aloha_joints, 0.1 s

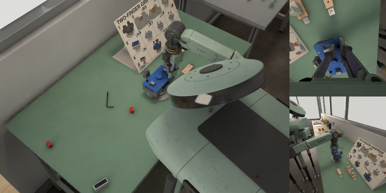R joints 103 106 -69 119 -66 100 118, 518 -246 118, 0 0 -100, -99 13 0, 13. Torso joints 609. Base. Camera -106 454 1173, 45 -39 -80, -65 -76 0
[1.806, 1.842, -1.198, 2.083, -1.147, 1.747, 2.065, 0.11, 0.609, 0.000, 0.000, 0.000]

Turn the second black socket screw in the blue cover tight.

[1.807, 1.839, -1.196, 2.087, -1.148, 1.748, 1.579, 0.11, 0.608, 0.000, 0.000, 0.000]
